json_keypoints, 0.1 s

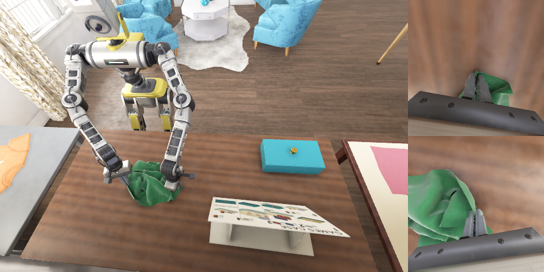R 585 61 832, 24 10 -96, 35 -94 -1, 2. L 575 311 795, 0 0 -100, 97 -24 0, 7. Base. Camera 879 511 1674, -57 -9 -82, -7 100 -6
{"right": {"points": [555.8, 48.7, 947.5, 581.2, 71.1, 831.9, 589.0, 50.6, 831.7]}, "left": {"points": [575.4, 311.0, 914.8, 588.5, 308.1, 794.8, 562.2, 314.6, 794.8]}, "base": [0.0, 0.0, 0.000]}

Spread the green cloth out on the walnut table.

{"right": {"points": [556.5, 49.1, 949.2, 582.0, 70.9, 833.5, 589.3, 51.5, 833.3]}, "left": {"points": [574.1, 311.4, 913.7, 584.9, 309.0, 793.7, 563.3, 314.3, 793.7]}}
